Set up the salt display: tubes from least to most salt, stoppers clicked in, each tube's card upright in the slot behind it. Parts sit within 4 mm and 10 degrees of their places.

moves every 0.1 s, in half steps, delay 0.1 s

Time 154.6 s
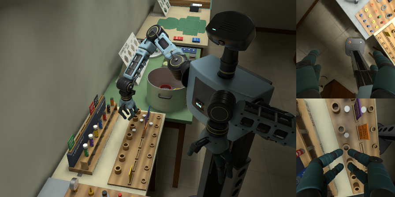C536 R481754554506600508593498463010t519486631i519513630m481513631r481487630e518648590 L553666394500600500440500580112t519566631i519434631m481434631r481566631e626626372

R594520603490476505500e575448504
R589528597492478505500e556462500
R578544588492478505500e526484499
R559556566494484503500e500508502
R537562540
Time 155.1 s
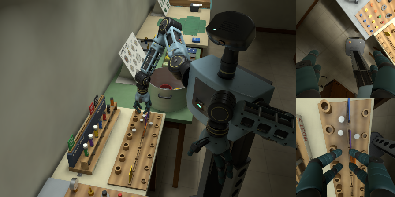C536 R501761576500600501598500481013t519485631i519515631m481515631r481485631e532638591 L554666394500600500440500580112t519566631i519434631m481434631r481566631e626626372

R516552518500496500500
R507532507
hold
hold
hold
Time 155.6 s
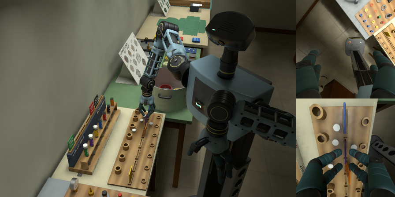C536 R504769580500600500599500483013t519485631i519515631m481515631r481485631e529643592 L553666394500600500440500580112t519566631i519434631m481434631r481566631e626626372

R500516500
R498532500
R498546500
R500546500
R500536500
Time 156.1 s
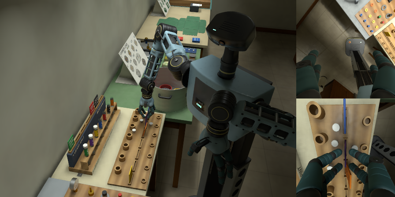C536 R504774580500600500599500483013t519485631i519515631m481515631r481485631e526647592 L554666394500600500440500580112t519566631i519434631m481434631r481566631e626626372

R502522500t500504500i500495500m500494500r500505500
R502512500e481506496
Rt500504500i500495500m500494500r500505500e483502496
R502502500t500504500i500495500m500494500r500505500
R502498498t500504500i500495500m500494500r500505500
